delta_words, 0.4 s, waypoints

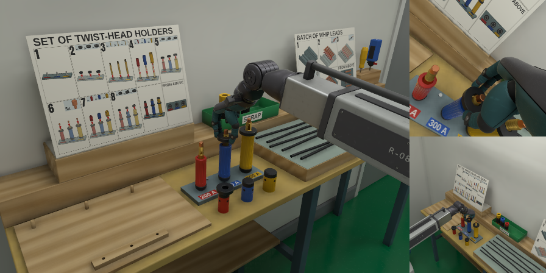R 62 411 878, 1 100 1, -60 0 80, 41, tips 15 16 122, 24 71 123, 6 73 123, -8 28 65, -16 31 56. Base. Camera 572, 1 43 90, 100 -1 0

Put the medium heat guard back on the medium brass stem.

R down 19 near 1 tipaway 0 close 15t502521495i499490498m500488496r500500498l500500501 B500500500
